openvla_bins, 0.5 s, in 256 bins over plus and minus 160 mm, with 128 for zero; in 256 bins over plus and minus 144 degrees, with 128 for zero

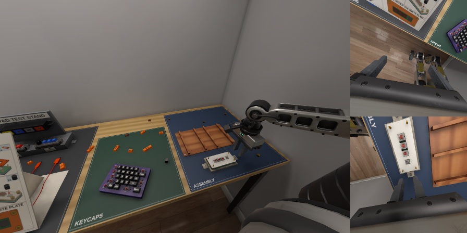R 278 150 511, 0 81 58, -28 -56 78, 24. L -398 189 120, 0 81 58, 88 -28 39, 110. Base. Head -29 36. Camera 1304, 0 -81 -58

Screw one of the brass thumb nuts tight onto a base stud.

212 124 142 128 128 128 56 128 128 128 128 128 128 255 128 128 128 128 128
